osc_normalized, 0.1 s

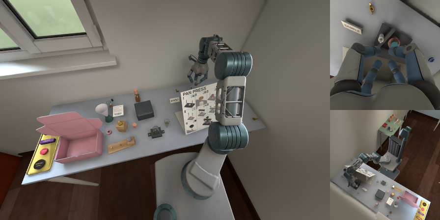R 659 -133 975, 3 2 -100, -20 -98 -2, 32, tips 0 -26 157, 25 0 157, 0 26 157, -25 0 158. Base. Head -6 54. Camera 12 156 1555, 58 -6 -81, -10 -100 0

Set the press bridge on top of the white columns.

[-0.021, 0.010, -0.025, -0.007, 0.008, 0.098, 0.58, 0.000, 0.000, 0.000, 0.000, 0.000, 0.000, 0.000, 0.000, 0.000, 0.000, 0.000, 0.000, 0.000, 0.000, 0.000, 0.000, 0.000]
